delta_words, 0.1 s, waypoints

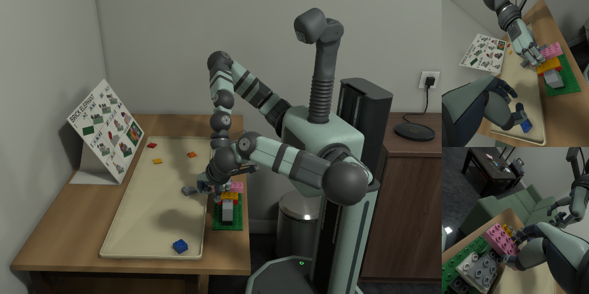R 13 700 1037, 0 100 -1, 1 -1 -100, 26, tips 14 20 105, 20 59 105, 5 58 105, -8 36 47. L -26 650 896, 0 100 0, 55 0 -83, 6, tips 14 -26 90, 15 -53 92, 5 -37 62, -8 -34 56. Base. Camera 1586, 0 48 88, 100 0 0

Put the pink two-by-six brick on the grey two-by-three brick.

R down 1 tipaway 0 close 14t501520495i499491498m499490496r500499501 L right 0 cw 1 open 1t500500500i500500500m500500499r500500500 B500500500
